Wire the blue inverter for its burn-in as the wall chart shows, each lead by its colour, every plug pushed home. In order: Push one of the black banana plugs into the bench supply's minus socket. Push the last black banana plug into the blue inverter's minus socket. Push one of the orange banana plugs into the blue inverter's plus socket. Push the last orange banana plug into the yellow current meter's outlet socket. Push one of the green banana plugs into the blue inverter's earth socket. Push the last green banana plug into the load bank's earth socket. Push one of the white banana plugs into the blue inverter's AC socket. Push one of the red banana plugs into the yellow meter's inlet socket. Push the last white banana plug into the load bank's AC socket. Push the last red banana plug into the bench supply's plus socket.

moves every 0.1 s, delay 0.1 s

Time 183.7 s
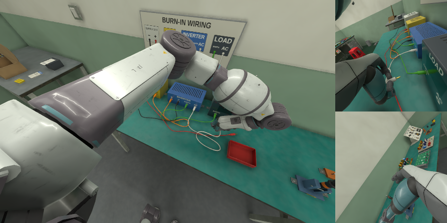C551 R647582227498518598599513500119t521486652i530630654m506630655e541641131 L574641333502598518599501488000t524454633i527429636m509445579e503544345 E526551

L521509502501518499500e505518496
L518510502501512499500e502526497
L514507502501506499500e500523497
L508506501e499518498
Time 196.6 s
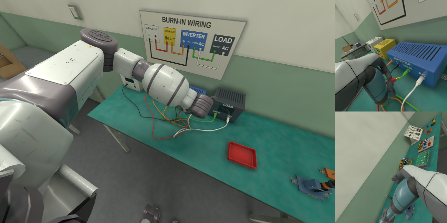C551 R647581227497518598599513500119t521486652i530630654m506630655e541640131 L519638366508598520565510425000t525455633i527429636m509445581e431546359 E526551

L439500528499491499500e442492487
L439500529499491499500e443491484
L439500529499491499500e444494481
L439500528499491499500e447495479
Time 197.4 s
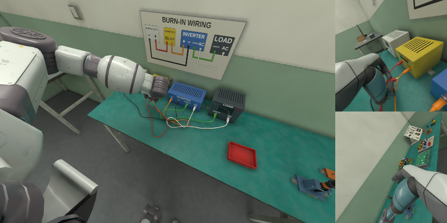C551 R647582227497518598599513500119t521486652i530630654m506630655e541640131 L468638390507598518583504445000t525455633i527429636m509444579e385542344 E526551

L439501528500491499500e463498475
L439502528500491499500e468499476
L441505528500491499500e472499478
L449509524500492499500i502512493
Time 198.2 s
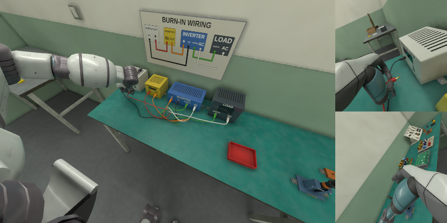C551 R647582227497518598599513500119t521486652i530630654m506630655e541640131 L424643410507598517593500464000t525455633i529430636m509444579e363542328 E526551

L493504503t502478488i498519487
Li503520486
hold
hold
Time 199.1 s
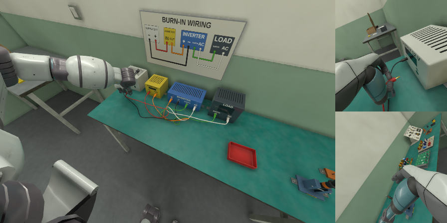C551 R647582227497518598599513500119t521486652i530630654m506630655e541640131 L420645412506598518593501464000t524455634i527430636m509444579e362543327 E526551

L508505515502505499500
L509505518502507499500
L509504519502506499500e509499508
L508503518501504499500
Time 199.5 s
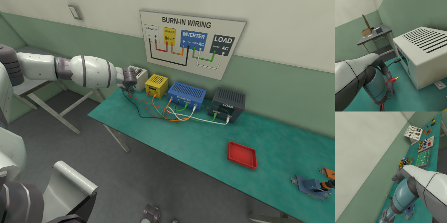C551 R647582227498518598599513500119t521486652i530630654m506630655e541640131 L423647418508598520590501457000t524455634i527430636m509444579e365543329 E526551

L507501514
L505500510
L503500507501500500500
L502500506
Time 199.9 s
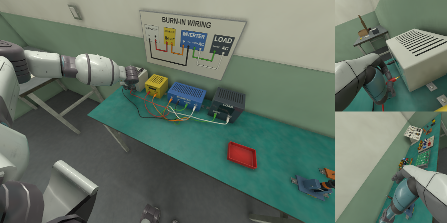C551 R647582227498518598599513500119t521486652i530630654m506630655e541640131 L426648424510598520590500456000t524455634i527430636m509444579e368543333 E526551

L502500505
L502500505
L502500504
L503499505
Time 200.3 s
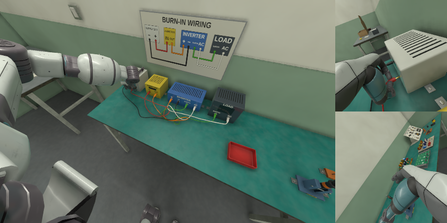C551 R647582227498518598599513500119t521486652i530630654m506630655e541640131 L426648425509597520590501456000t524455634i527430636m509444579e370543334 E526551

hold
hold
hold
hold
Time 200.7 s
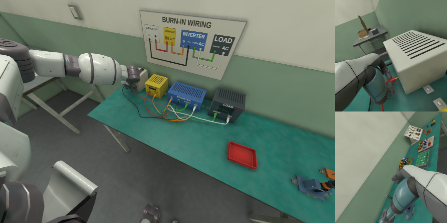C551 R647581227498518598599513500119t521486652i530630654m506630655e541640131 L427648426509597520590501456000t524455634i527429636m509444579e371543334 E526551

hold
hold
L501500502
L501500503
L503500505
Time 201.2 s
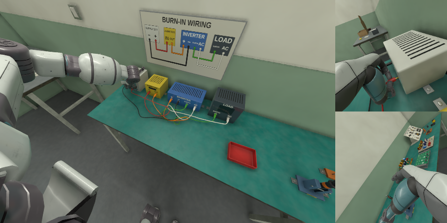C551 R647581227498518598599513500119t521486652i530630654m506630655e542640131 L427648427509597520590501456000t524455634i527429636m509444579e371543334 E526551

L504500505
L504500505
L505499505
L506500506
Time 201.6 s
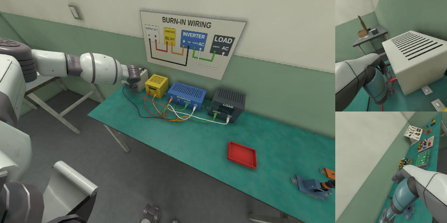C551 R647581227498518598599513500119t521486652i530630654m506630655e542640131 L428648428509597521590501456000t523455633i527429636m509444579e372544336 E526551

L506500506
L507500506
L507500506
hold
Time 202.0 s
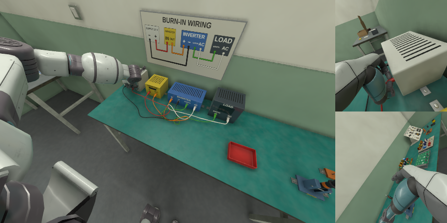C551 R648581227498518598599513500119t521486652i530630654m506630655e542640131 L428648429509597521590501456000t523454633i527429636m509444579e374544337 E526551

hold
hold
L506499505
L505499505
L503499502
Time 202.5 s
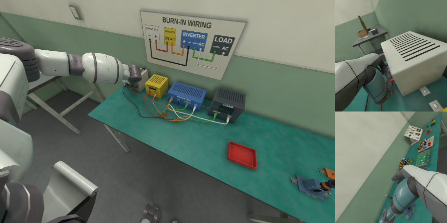C550 R648581227498518598599513500119t521486652i530630654m506630655e542641132 L429648430509597521590501456000t523454633i527429636m509444579e374544337 E526551

L501499499t504484491i504517490
L501499498t501495497i501506497
Lt499500500i500499500
Lt499501500
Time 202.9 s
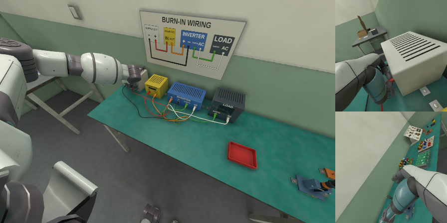C551 R647581227497518598599513500119t521486652i530630654m506630655e542640131 L428648429510597521590501456000t523454633i527429636m509444579e373544335 E526551

Li500499500
Lt500502500
Lt500504500i500498499
Lt500504500i500496499
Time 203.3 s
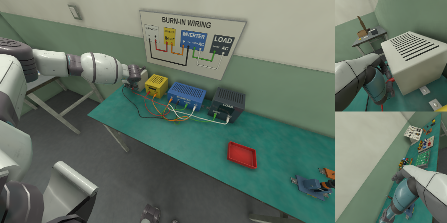C551 R647582227497518598599513500119t521486652i530630654m506630655e541640131 L428647429510597521590501456000t522455633i527426637m509444579e373544336 E526551

hold
Lt500502500m500500501
L499500500t501501500i500501500m500501506
Lm500502509
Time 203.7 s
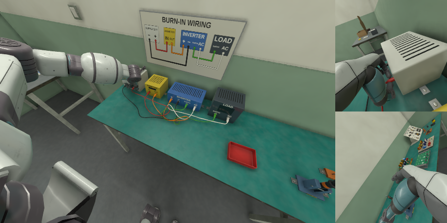C551 R647582227498518598599513500119t521486652i530630654m506630655e541640131 L428647429510597521590501455005t522459633i527422636m509444579e373544336 E526551

L499499500m500502509
L500495499t501500500m500500507
L499490497m500499505
L496485492501500499500
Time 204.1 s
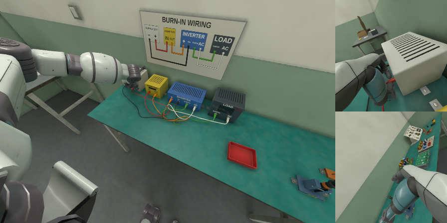C551 R647582227497518598599513500119t521486652i530630654m506630655e541640131 L428646428510597521590501455004t523459633i527424636m509446590e372544335 E526551

L493482486503500498500m500500502
L488480477507500496500e471493475
L485478470511500494500t501502500i500499499
L483475466513500493500t500505500i499495499
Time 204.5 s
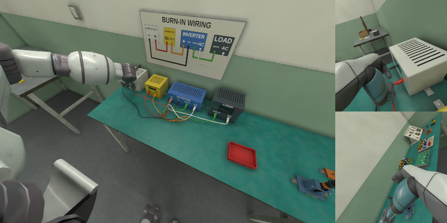C551 R647582227497518598599513500119t521486652i530630654m506630655e541641131 L425639422513595528590501455004t524459633i527424636m509446592e364542329 E526551

L483473465514500493500t500508500i499492499
L484470466514500492500t500510501i499490500
L485470468514500492500
L487474472512500493500t500504500
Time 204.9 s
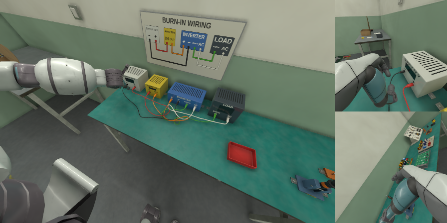C551 R648582227497518598599513500119t521486652i530630654m506630655e541641131 L418626408522586546590501456018t524468634i526415635m509446592e347542310 E526551

L489478476510500494500
L491483483507500496500
L493488488504500498500
L496493493502500499500
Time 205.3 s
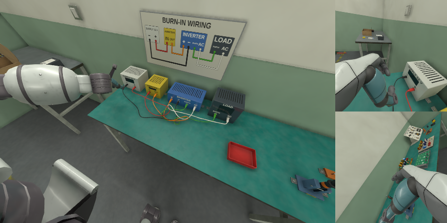C551 R648582227497518598599513500119t521486652i530630654m506630655e541641132 L414617400528577557590500456021t524470633i525413635m509446592e338542294 E526551

L499497496e497503492
L499499499
hold
hold
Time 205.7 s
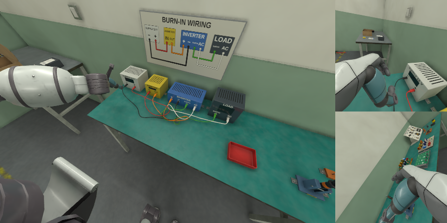C551 R647582227497518598599513500119t521486652i530630654m506630655e541640131 L413615398528577558590500456021t524470633i525413635m509446592e336543290 E526551

hold
hold
hold
hold
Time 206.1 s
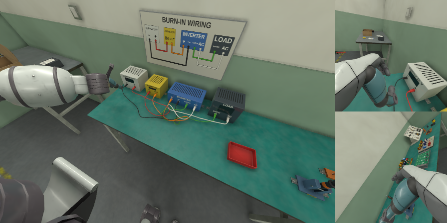C551 R647582227497518598599513500119t521486652i530630654m506630655e541640131 L413615398528577558590500456021t524470633i525413635m509446592e336543289 E526551

hold
hold
hold
hold
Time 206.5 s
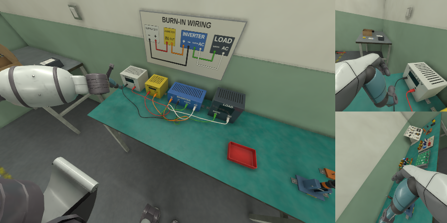C551 R647582227497518598599513500119t521486652i530630654m506630655e541640131 L413615398528577558590500456021t524470633i525413635m509446592e336543290 E526551

done
